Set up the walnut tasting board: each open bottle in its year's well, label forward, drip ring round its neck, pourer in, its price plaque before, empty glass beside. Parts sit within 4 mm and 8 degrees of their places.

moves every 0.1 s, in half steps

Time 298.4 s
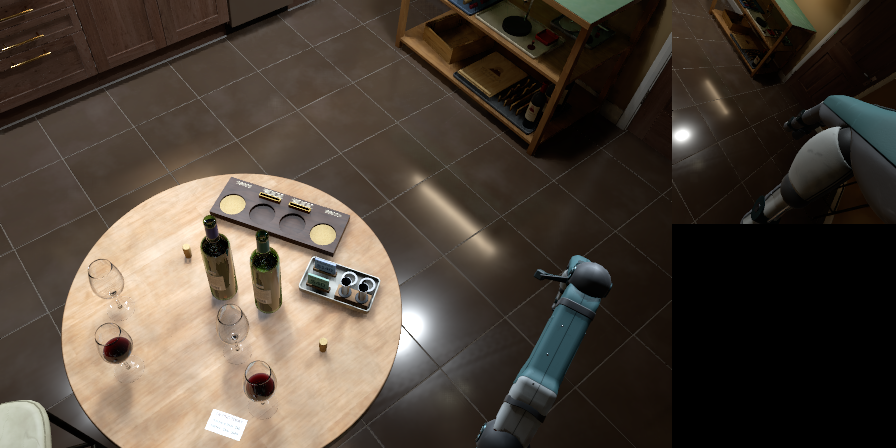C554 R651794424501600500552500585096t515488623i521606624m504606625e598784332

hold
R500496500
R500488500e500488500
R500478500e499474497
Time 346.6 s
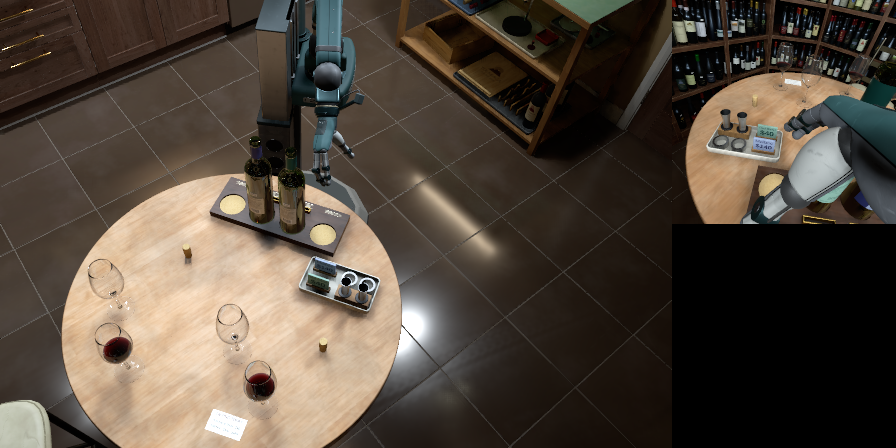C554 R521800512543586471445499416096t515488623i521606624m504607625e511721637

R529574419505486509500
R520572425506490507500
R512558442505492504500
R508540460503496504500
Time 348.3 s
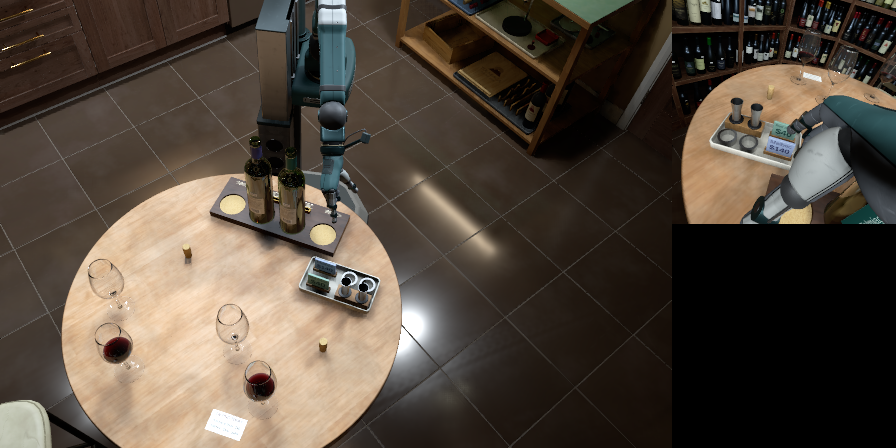C554 R525814497540589478451500413071t515488623i515605624m506544578e512729614

Rm500500496 B504500496
B514500485
B528499470
R504502500 B542498455
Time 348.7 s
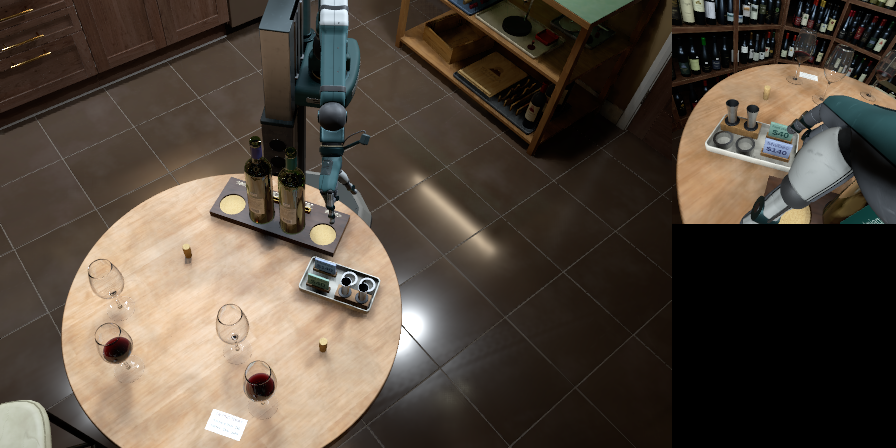C554 R523814495539589476448500415072t515488623i515606624m506544574e516729612

R503502499 B552497444
B558497439
R498500499 B559497438
R498500499 B557497440
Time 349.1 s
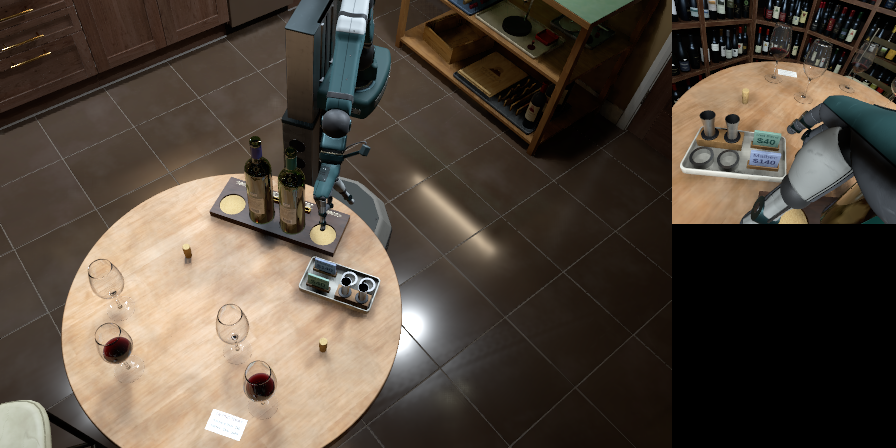C554 R519814488534589470433500425072t515488623i515606624m506544574e532729604

B549497447
B539498460
R497500501 B525499476
hold
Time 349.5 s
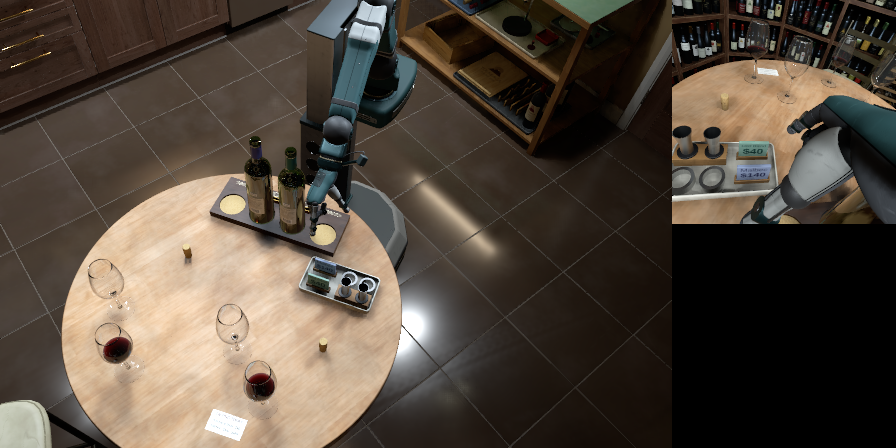C554 R515815483530589466425500434072t515488623i515606624m506544574e542729597

R499498502
hold
hold
hold
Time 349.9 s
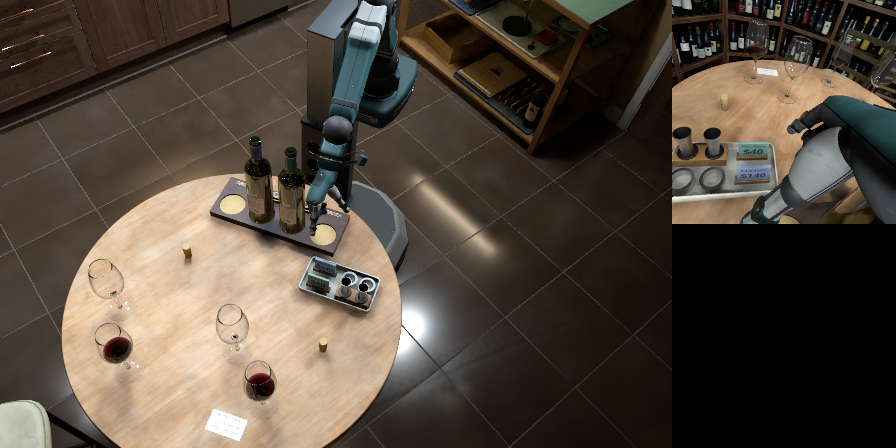C554 R515814483530589466425500434072t515488623i515606624m506544574e543729597

hold
R500502500t500501500i500497501
R508514488500498500500t500511501i500483501
R519530474500496500500t500512501
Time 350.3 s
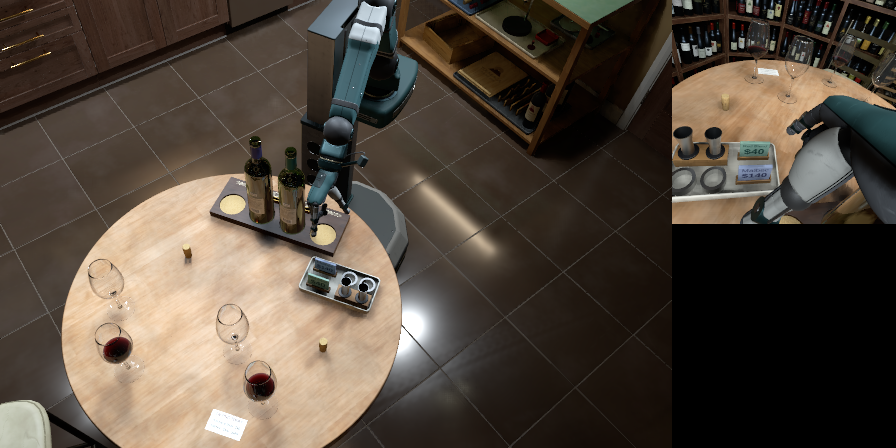C554 R516815482530589466425500434066t515491624i515601625m506544574e543729596

R527552455500492500500t500515501i500487501
R535568444500490500500t500513500i500488500
R540574437500490500500t500513500i500487500
R541572442500490500500t500513500
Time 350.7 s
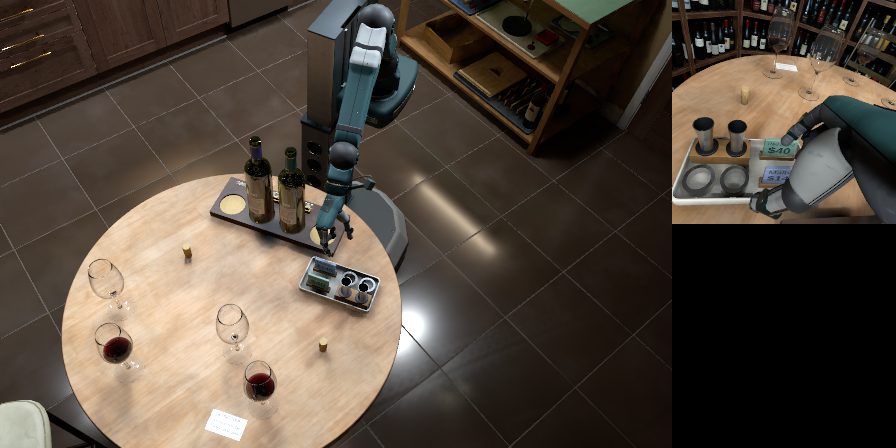C554 R522827473532589468429500430043t515506624i515584626m506544574e542737583

R533556454t500512500
R522538468498496499500t500510500i500495500
R512520484t500502500
Rt500502500
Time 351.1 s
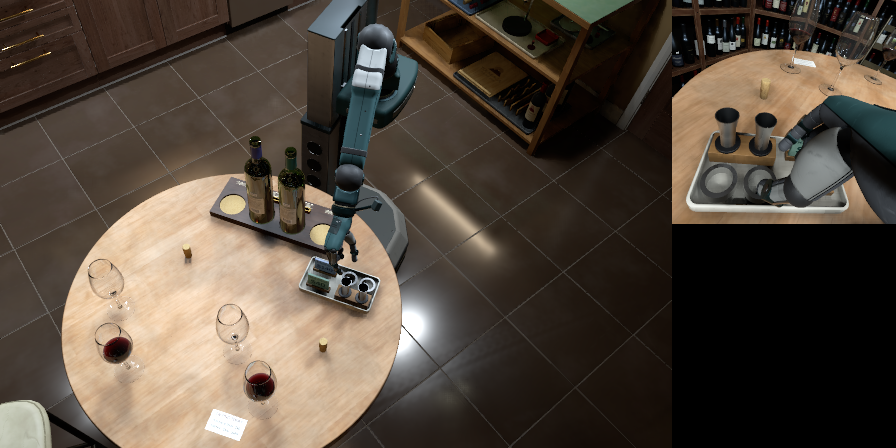C554 R528837464534589470432501427025t515519624i515575625m506544574e542744575

Rt500502500i500497500
Rt500509499i500491499m500500498
R500502500t500503500i500497500m501500500
R504514497t500499500i500501500m500500501
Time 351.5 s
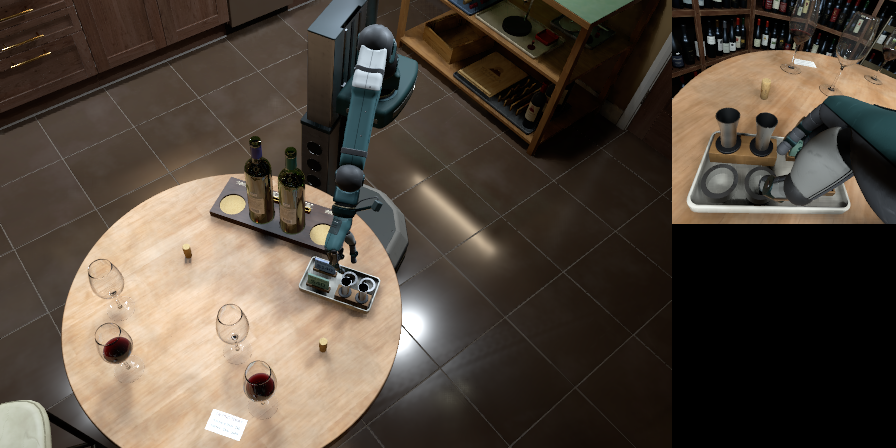C554 R528838464534589469432500427016t515525624i516568625m506543573e542744575

R507528494500498500500m500500501
R509540491
R508546493500498500500t500499500
R506538496
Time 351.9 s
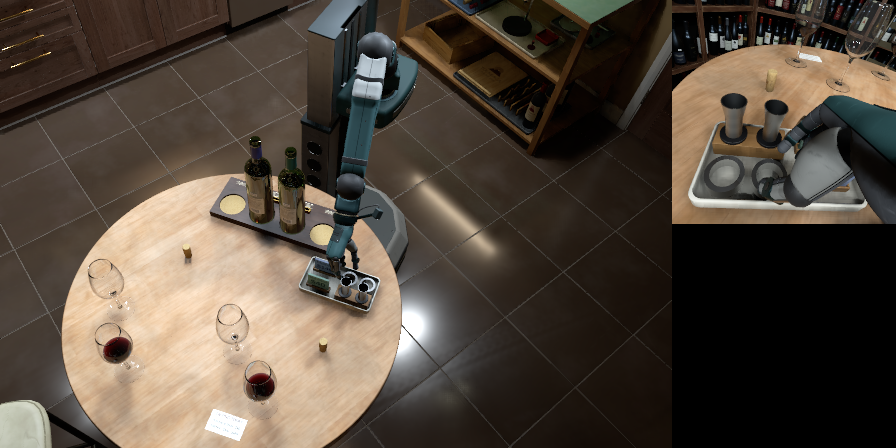C554 R529846462534589470433500426022t515521624i516572625m506543574e542748571

R504528497
R501514498
hold
Rt499499500i499501500
hold
Rt499504500i499497500
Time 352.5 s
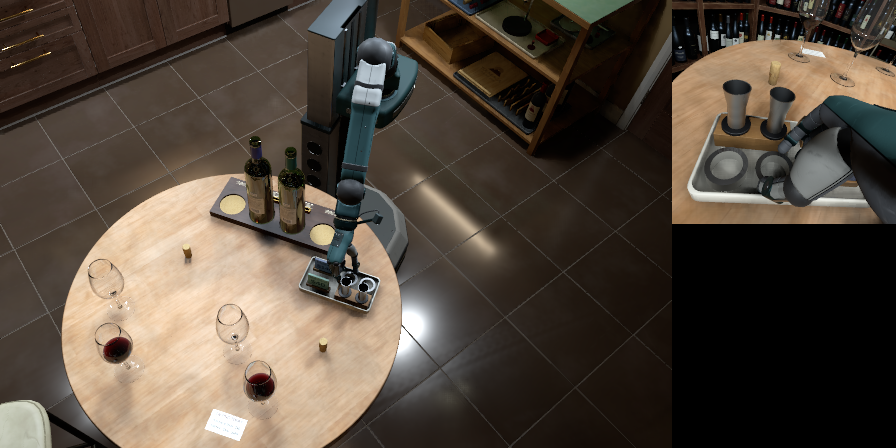C554 R530849462534589470433500426020t516522624i515572625m506543574e542750569

hold
Rt499504500i500496500
Rt499504500i500495500
Rt499504500
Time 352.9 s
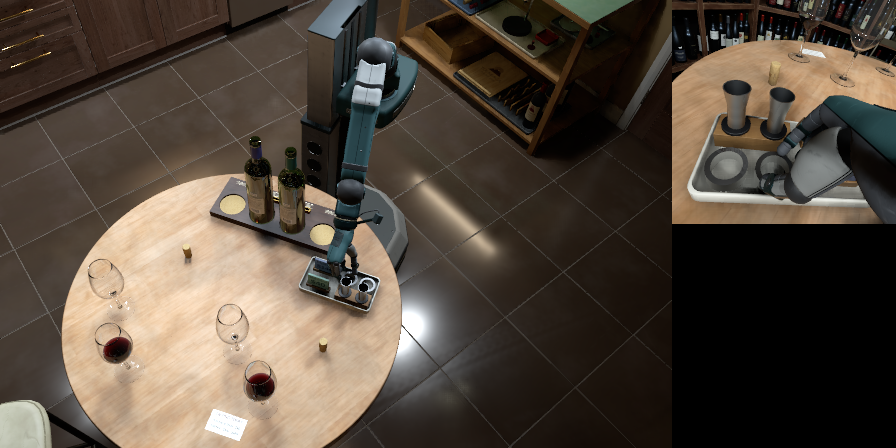C554 R530849462534589470433500426014t515526624i515568625m506543574e542749569

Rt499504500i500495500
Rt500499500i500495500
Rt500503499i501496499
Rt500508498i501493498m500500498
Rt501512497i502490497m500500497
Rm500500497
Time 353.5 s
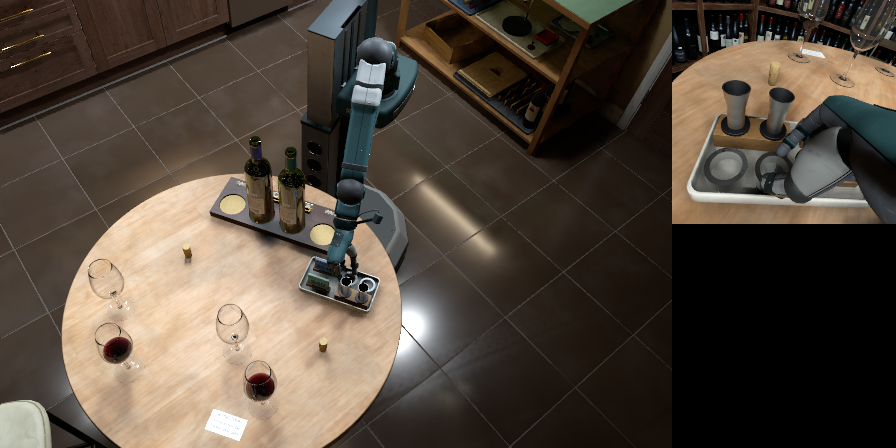C554 R530849462534589470433500426014t515527624i515567626m506543573e542749569

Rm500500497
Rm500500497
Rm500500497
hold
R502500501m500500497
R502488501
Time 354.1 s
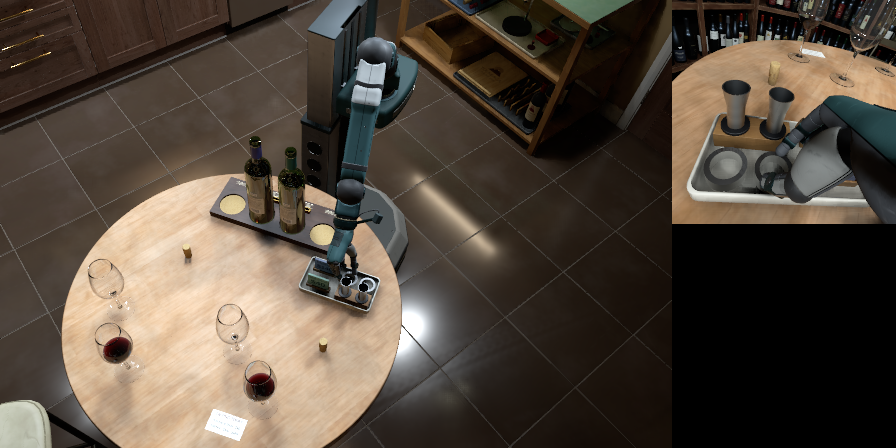C554 R530849462534589470433500426014t516527624i516567626m506544567e542749570

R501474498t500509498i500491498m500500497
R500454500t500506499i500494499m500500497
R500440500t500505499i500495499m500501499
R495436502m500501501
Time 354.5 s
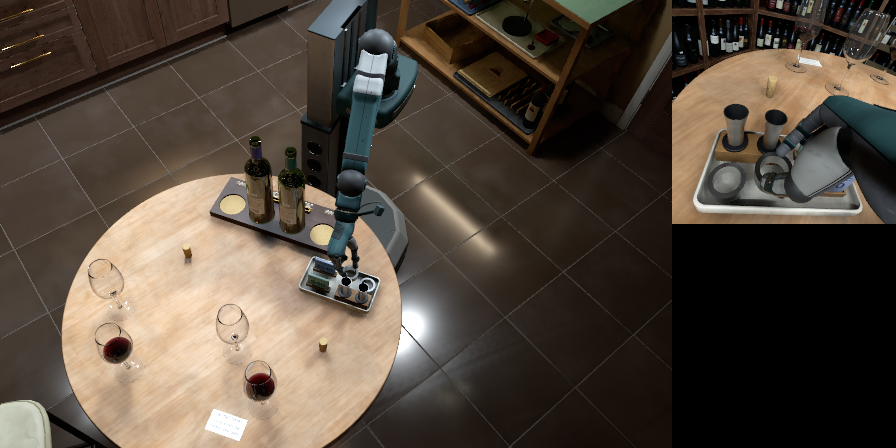C554 R530839462534589470433500426014t515527624i515567626m506544564e543746573

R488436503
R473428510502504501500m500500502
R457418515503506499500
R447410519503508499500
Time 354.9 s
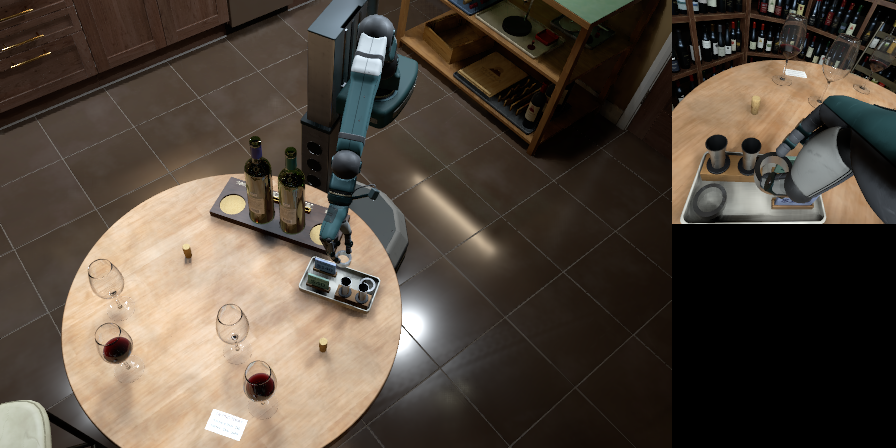C554 R523823464533589469430501428014t515527624i515567626m506544566e542740580

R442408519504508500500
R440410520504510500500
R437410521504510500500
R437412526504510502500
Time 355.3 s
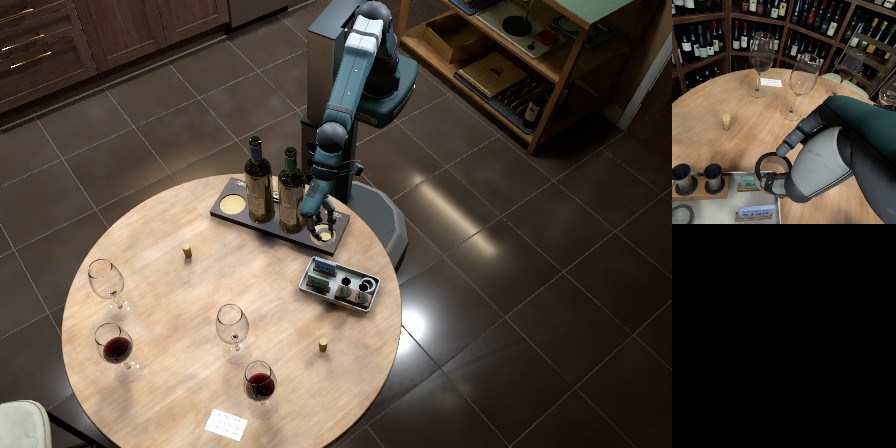C554 R510803469530590470425503434014t515527624i515567626m506544566e540735587

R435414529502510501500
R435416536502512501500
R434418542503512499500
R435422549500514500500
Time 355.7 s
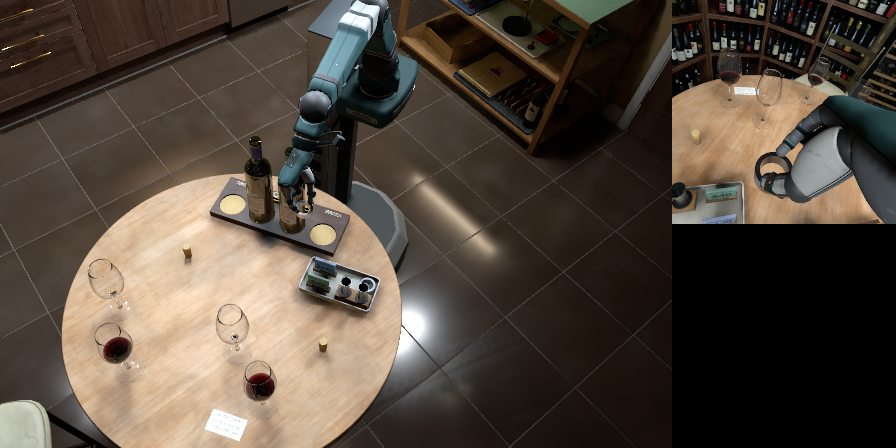C554 R496785477528591468420504441014t515527624i515567626m506544566e538731594

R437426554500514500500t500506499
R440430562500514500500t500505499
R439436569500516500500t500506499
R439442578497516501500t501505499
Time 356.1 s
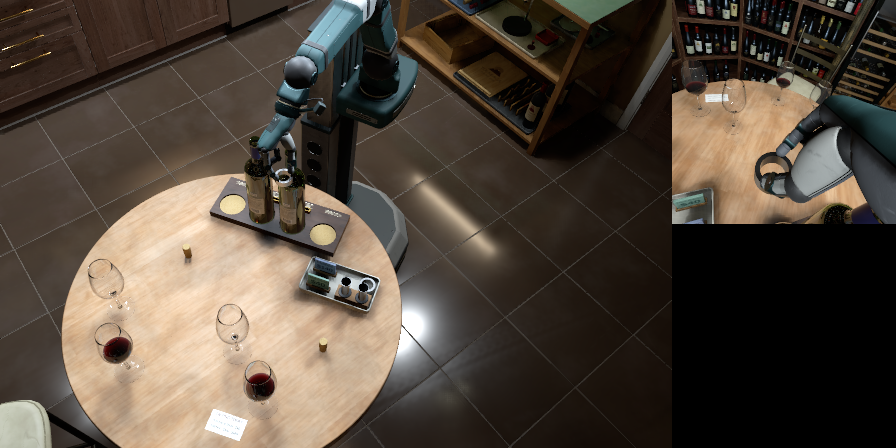C554 R483771490524590464413503450014t515527624i515567626m506544566e538727602

R440448582497518501500
R440452585497518501500t501507498i501493498m500500499
R441460583497518501500t500508498i501492498m500500498
R447476577497516501500t500509498i501491498
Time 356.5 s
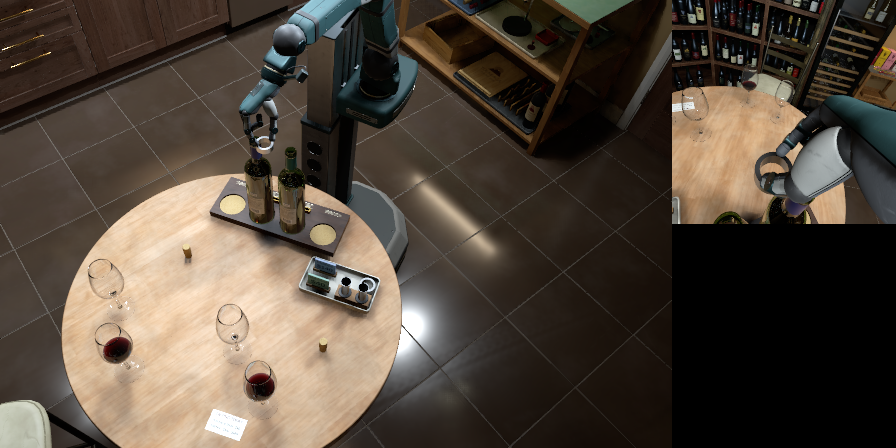C554 R472761507518589459407501462014t515527624i515567626m506544565e540724613

R456492566497514501500t500510497i501490497m500501498
R469508543499510502500t501511497m500501498
R483520523
R491518509500502500500t501509498i502491498
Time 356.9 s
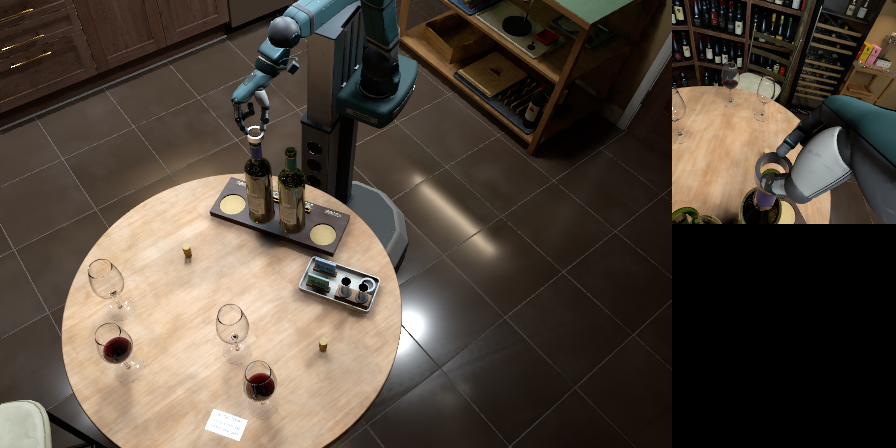C554 R466764515515589457405500468014t515527624i515567625m507545563e541722618

Rt500506499i501494499
Rt500505499i501495499m500499502
hold
Rm500499503
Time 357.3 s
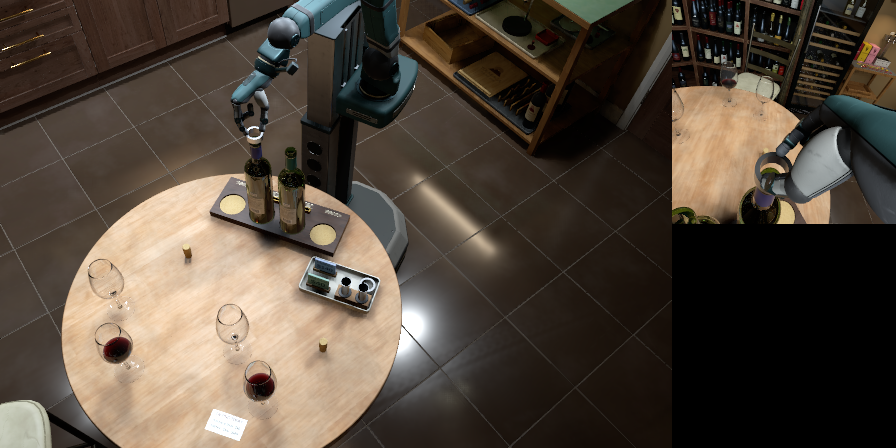C554 R466764515515589457405500468014t515527624i515567626m507544564e542722618

R500504500498504499500
R500508500495506497500
R500512500
R500516500
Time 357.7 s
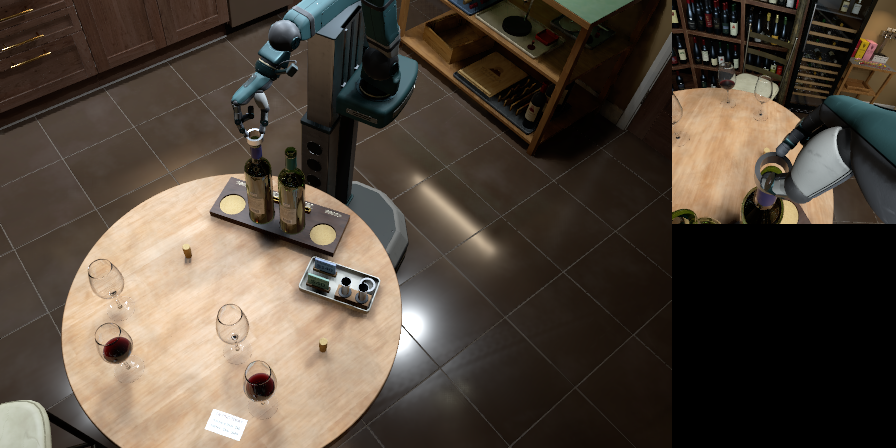C554 R466766515515588454404501470014t515527624i515567626m507544566e542722618

R500524500
R500532500
R500540500
R500546500
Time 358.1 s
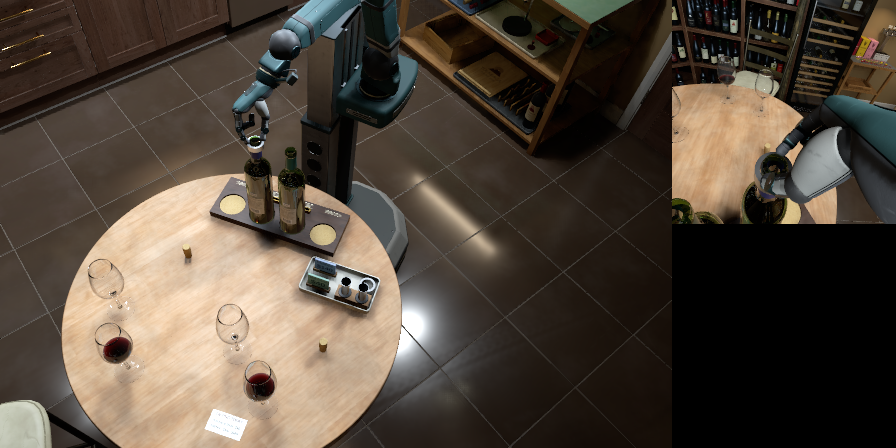C554 R466773515515588454404501470014t515526624i515567625m507544566e542722618

R500552500
R497556501
R497546501
R500532500
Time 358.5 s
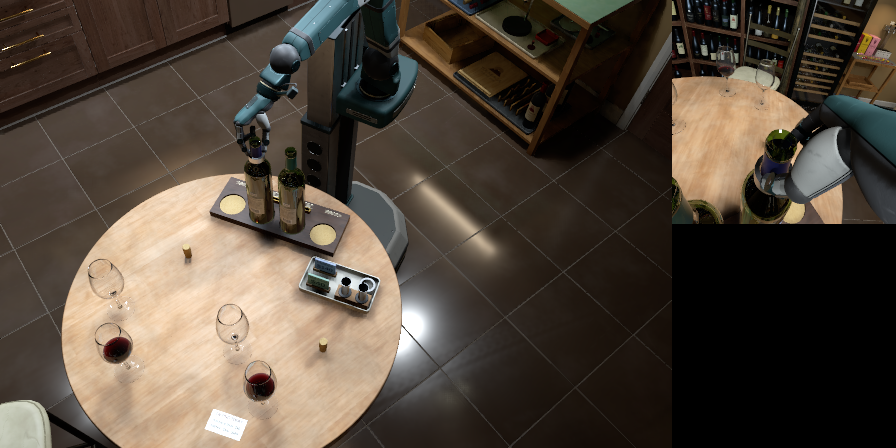C554 R466783515515588454404501470014t515526624i516567625m507544566e541722617

R500516500
hold
hold
Ri500496499m500500501
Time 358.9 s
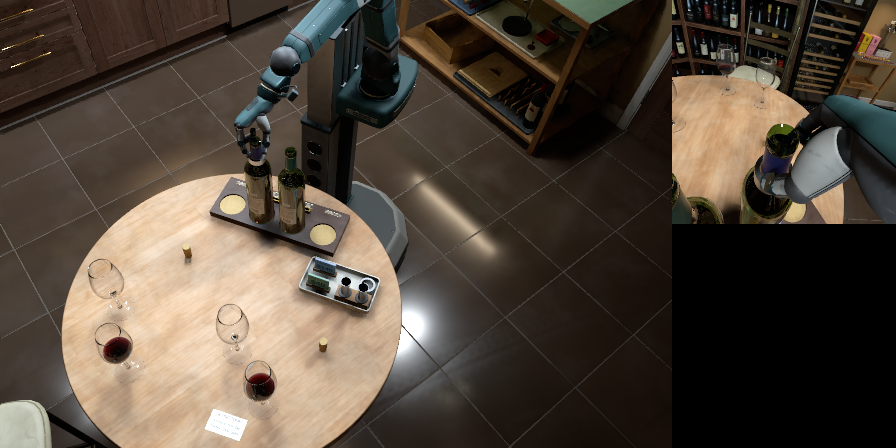C554 R466784515515588454404501470014t515526624i516567625m507544566e541722617

Rt500502499i500498499m500500502
Rt500498500i500503500m500498504
Rt500494500i500506500m500500507
Ri500507500
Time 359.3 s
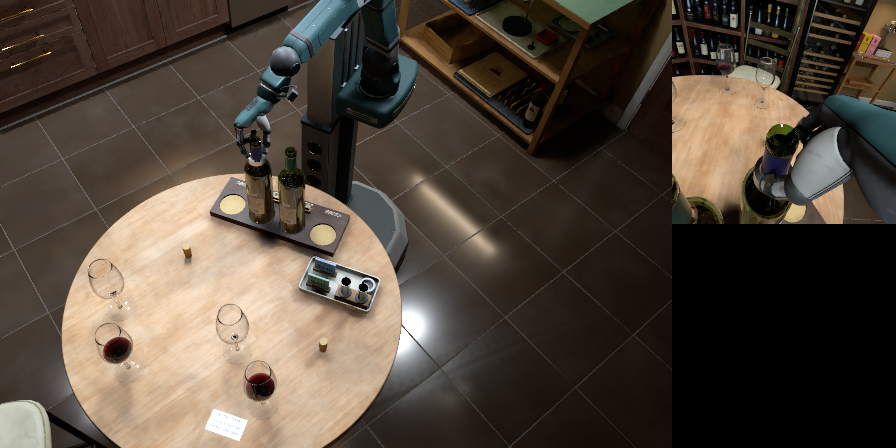C554 R466784515515588454404501470016t515524624i515569625m507542570e541722617

Rt500495500
R500500500t500498500i500502500m500500502
hold
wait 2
R498484510500502500500t501499500i500501500
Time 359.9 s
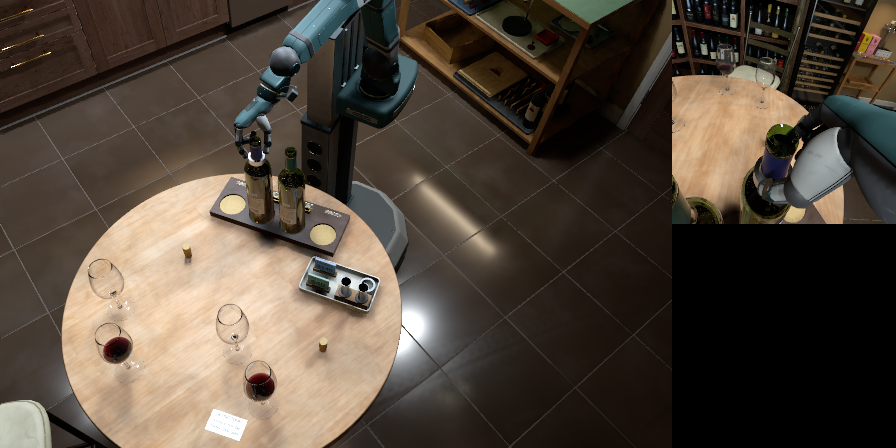C554 R466785515515588454404501471023t515520624i515574625m507543574e541722617

R495466520500504500500
R492448527500506500500t500499500
R494440528
R501440512
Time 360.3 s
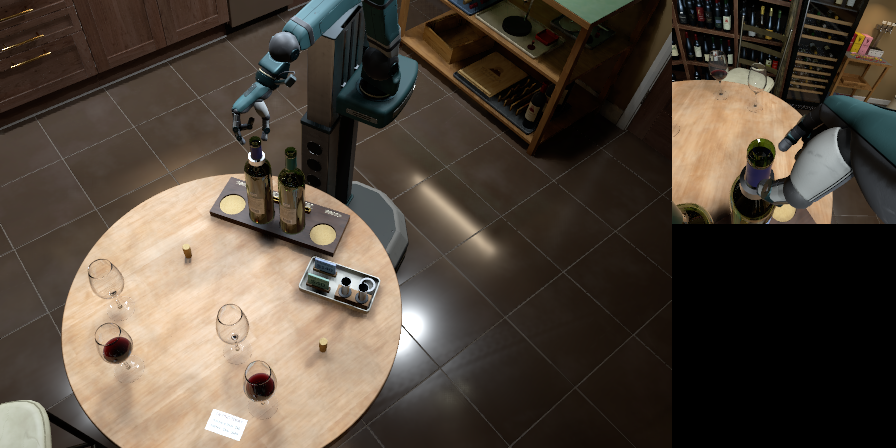C554 R464775520513588454404501473025t515519624i515575625m507543574e543721621

R515446492501498498500
R533448462501492498500
R549450439501486498500
R562464425502484496500
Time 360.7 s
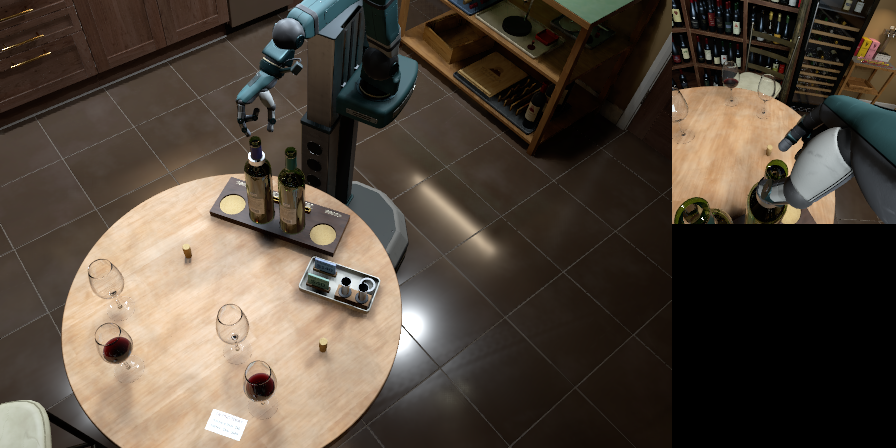C554 R471763514517588455405502468025t515519624i515575625m507543574e543722619

R570482420502482496500
R577508421501480498500
R579528426500480500500
R580544433500482500500
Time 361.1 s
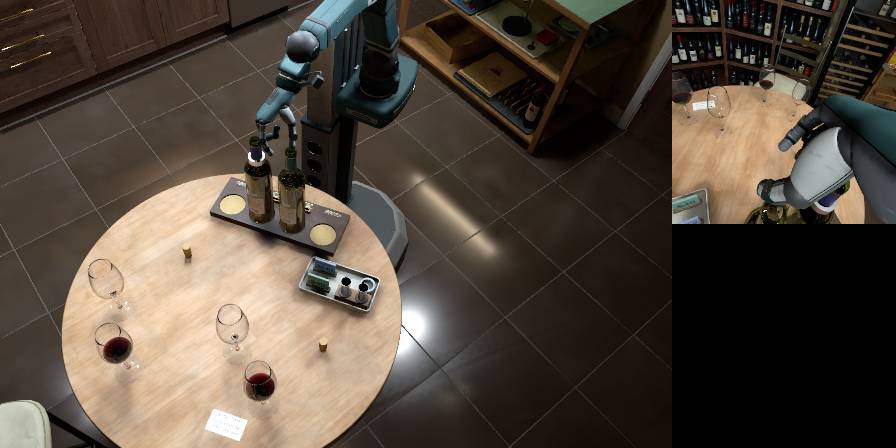C554 R486764498524588459411504455025t515519624i515575625m507543574e542724612

R577556439500482500500
R575568444500484500500
R571574447500484500500
R567578452500486500500
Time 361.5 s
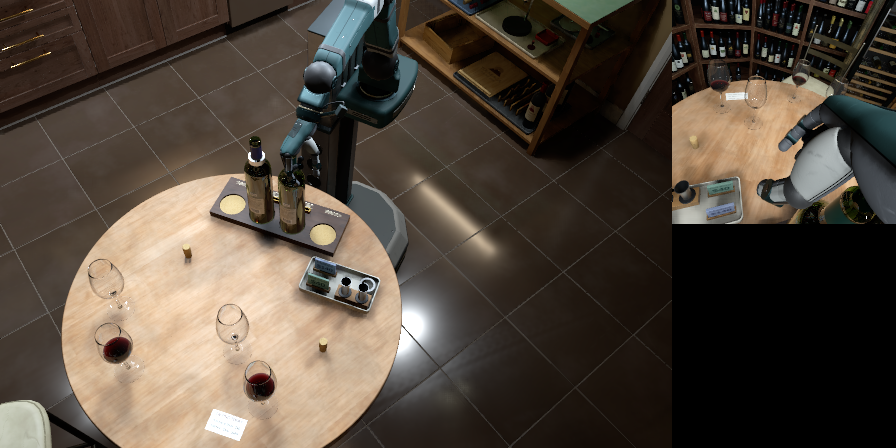C554 R501777486529588463417504444025t515519624i515575625m507543574e542725605

R563580455499486502500
R562582456499486502500
R562582458499486502500
R559584459499488502500
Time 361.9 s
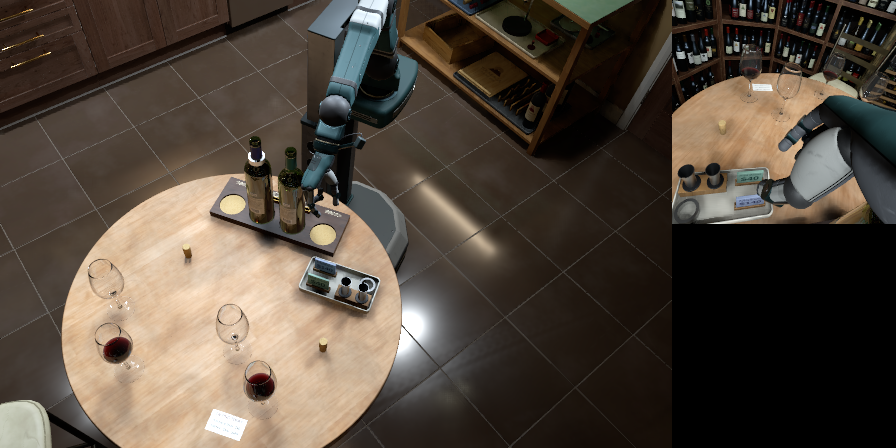C554 R514795477532589466423503436025t515519624i515575625m507543574e543728597

R558586461499488502500
R555588462499488502500
R555588462497488501500
R555588464497488501500
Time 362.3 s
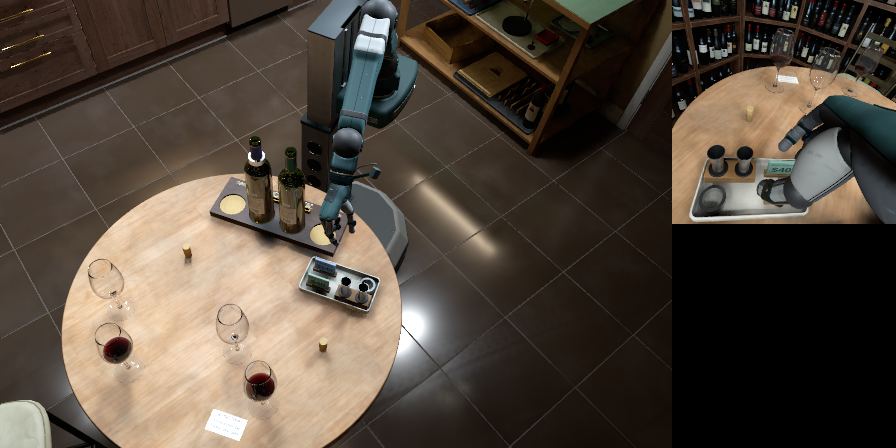C554 R526814468534589469430502429025t515519624i515575625m507543574e544734587

R554588465499488502500
R552584465499488502500
R548578467497490501500
R536560475497492501500
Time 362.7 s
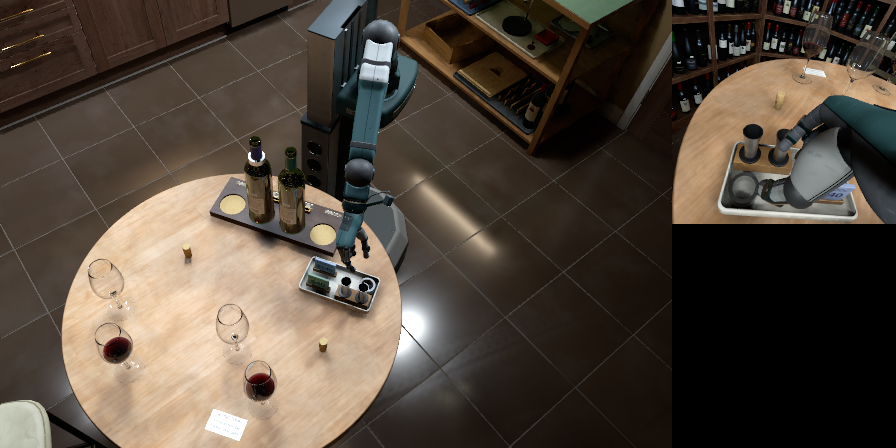C554 R536832461535589472436501423025t515519624i515575625m507543574e545742576

R525540485
R512520493
hold
hold
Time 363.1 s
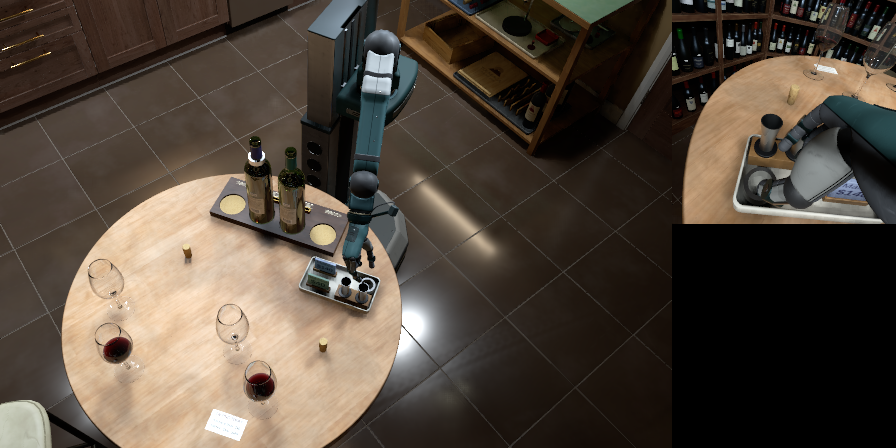C554 R540838459536589472437500422025t515519624i515575625m507543574e546746572

hold
hold
R504514497500498500500t500501500
R509530495t500505500i500496500m500500499
R511542492500498500500t500502500i500498500m500501500
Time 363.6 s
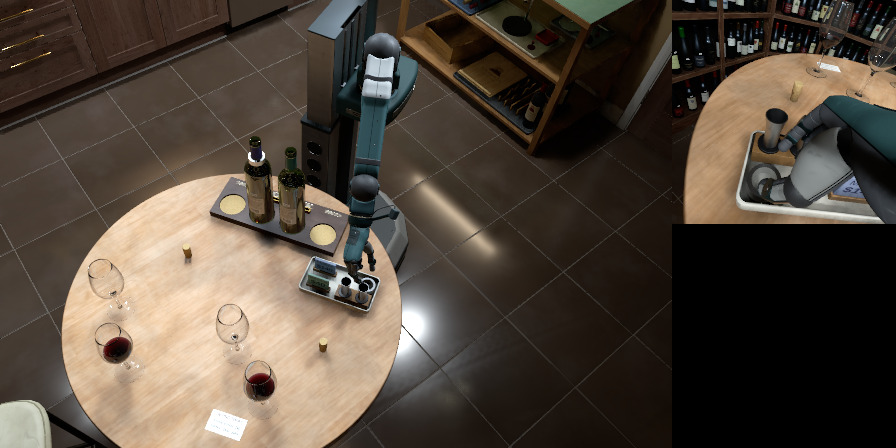C554 R541842458536589472438500421022t515521624i515573625m507543574e546747571

R511546492500498500500t500504500i500497500
R506540496t500499500i499500500
R503528499
R502514501
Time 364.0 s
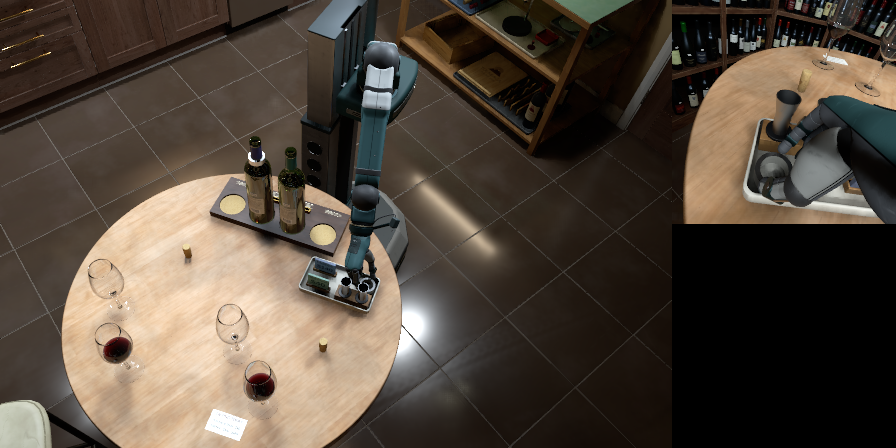C554 R542849457536589472439500421021t515522624i515571625m507544574e546751567

Ri500501500
R500502500
hold
Rt499503500i500496500
hold
Rt499504500i500496500
Rt500504500i500495500
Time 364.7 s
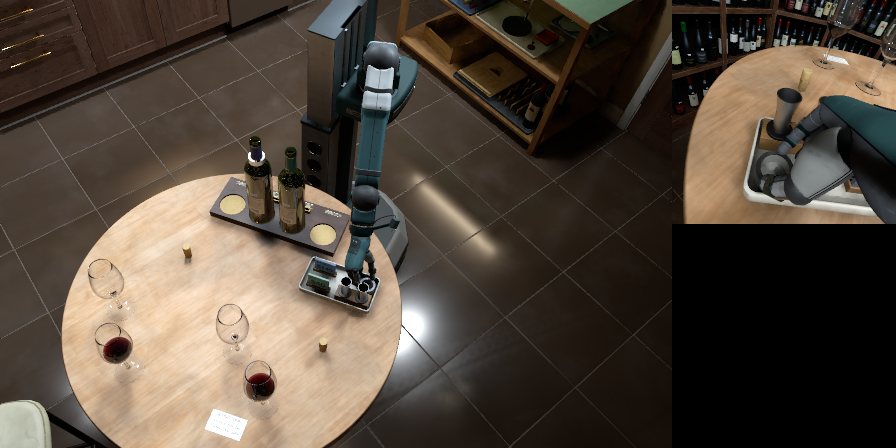C554 R542849457536589472439500421017t515525624i515569625m507544574e546752567

Ri500495500
Rt500503500i500495500
Rt500501500i501498500
Rt500505499i501494499m500500499
Rt500509498i501491497m500500497
Rt500510498i501490497
Rm500500497
